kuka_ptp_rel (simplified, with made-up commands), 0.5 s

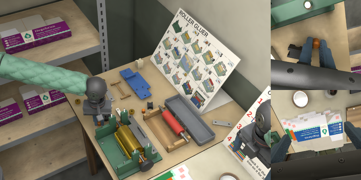R joints 98 28 -85 100 -82 97 -107, 752 2 303, 0 0 -100, 0 -100 0, 110. L joints 83 92 -100 124 80 -75 -87, 519 551 16, 0 0 -100, -86 50 0, 15. Torso joints 625. Base. Camera 226 -247 1103, 35 59 -73, 87 -49 1

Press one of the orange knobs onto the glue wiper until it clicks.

R: PTP_REL {A1 0.00, A2 0.04, A3 0.01, A4 0.05, A5 0.00, A6 -0.01, A7 0.01}
L: PTP_REL {A1 2.18, A2 1.17, A3 4.50, A4 1.69, A5 3.44, A6 -5.63, A7 -1.98}
L: GRIP(0.0)
